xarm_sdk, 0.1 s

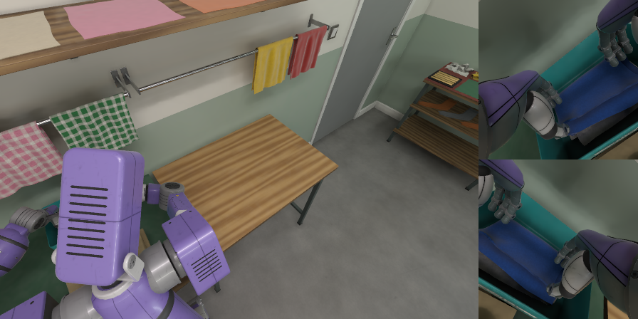R 569 50 123, -8 0 -100, 99 8 -8, 41, tips 15 19 124, 21 75 126, 4 75 125, -12 76 122. L 570 196 123, -8 0 -100, -100 4 8, 41, tips 14 -19 124, 21 -75 125, 4 -75 125, -13 -76 122. Base. Camera -205 -136 1052, 53 -39 -75, -58 -82 2
right.set_servo_cartesian([568.8, 49.8, 123.3, -175.6, -0.1, 94.6])
right.set_gripper_position(366)
right.move_thumb(14.7, 18.8, 124.3)
right.move_index(21.2, 74.9, 125.6)
right.move_middle(3.9, 75.2, 125.4)
right.move_ring(-12.4, 75.6, 121.6)
left.set_servo_cartesian([570.0, 196.4, 123.2, 175.4, 0.0, -92.1])
left.set_gripper_position(363)
left.move_thumb(14.4, -19.1, 124.1)
left.move_index(20.8, -75.0, 125.1)
left.move_middle(4.0, -75.2, 125.5)
left.move_ring(-12.6, -75.7, 121.5)
base.move(0.0, 0.0, 0.0)

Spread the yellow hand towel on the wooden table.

right.set_servo_cartesian([568.6, 48.4, 143.5, -178.1, -0.2, 94.6])
right.set_gripper_position(363)
right.move_thumb(14.9, 19.1, 124.3)
right.move_index(21.1, 75.0, 125.6)
right.move_middle(4.0, 74.9, 125.4)
right.move_ring(-12.4, 75.2, 121.6)
left.set_servo_cartesian([569.2, 196.0, 144.0, 178.0, -0.2, -92.1])
left.set_gripper_position(361)
left.move_thumb(14.5, -18.8, 124.1)
left.move_index(20.8, -74.4, 125.1)
left.move_middle(4.1, -74.8, 125.4)
left.move_ring(-12.6, -74.7, 121.6)
base.move(-0.2, -0.1, 0.0)
